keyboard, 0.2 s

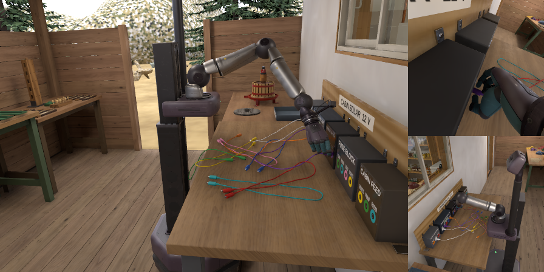R 476 460 1069, 35 94 -5, -15 0 -99, 9, tips 16 30 107, 17 65 108, 6 44 67, -10 40 58, -22 42 53. Base. Camera 1309, -2 32 95, 100 5 0

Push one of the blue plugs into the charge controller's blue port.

> a19 r16 w2 e3 x1 middle 0 0 3 ring 0 0 1 little 1 -2 3
